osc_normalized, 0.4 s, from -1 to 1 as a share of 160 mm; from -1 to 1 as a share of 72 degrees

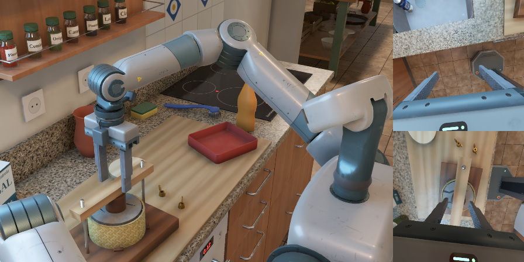R 593 8 1110, 0 0 -100, -100 8 0, 65. L 328 475 1152, 0 0 -100, 0 -100 0, 128. Base. Camera -48 758 1779, 43 -77 -48, -87 -50 2

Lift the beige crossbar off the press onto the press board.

[0.000, 0.002, -0.054, 0.000, 0.000, 0.000, -0.02, 0.000, 0.000, 0.000, 0.000, 0.000, 0.000, -1.00, 0.000, 0.000, 0.000]
